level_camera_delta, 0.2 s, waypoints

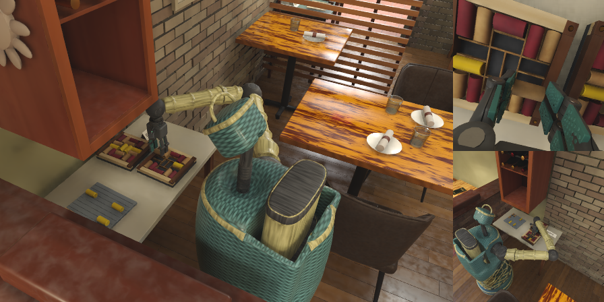R -268 1120 1341, 0 100 0, -88 0 47, 48. Base. Camera 1202, 3 64 77, 100 -5 0

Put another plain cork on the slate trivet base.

R498517499500500500491 B500500500
